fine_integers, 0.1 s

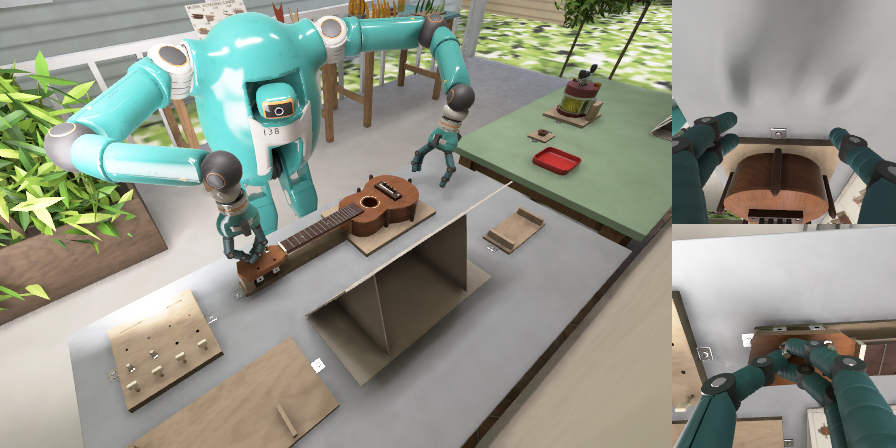R 455 -260 83, 1 0 -100, -8 100 0, 0, tips 0 -5 144, 12 10 147, -12 0 143. L 427 344 56, 1 -28 -96, 100 5 -1, 89, tips 0 54 145, 12 -53 147, -12 -53 147. Base. Camera 995 -347 646, -63 38 -68, 54 84 -3
45500,-25955,8330,-1216,31281,17,0,0,-544,14370,1152,962,14710,-1152,-11,14285,42656,34372,5588,20139,21201,-3008,8945,0,5377,14534,1151,-5294,14674,-1152,-5262,14662,0,0,0

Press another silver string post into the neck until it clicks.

45514,-25946,8552,-1205,31238,-25,0,0,856,13670,1152,-745,13997,-1151,-411,14085,42682,34373,5634,20136,21195,-3004,8934,0,5378,14528,1152,-5291,14689,-1151,-5298,14679,1,-6,-1
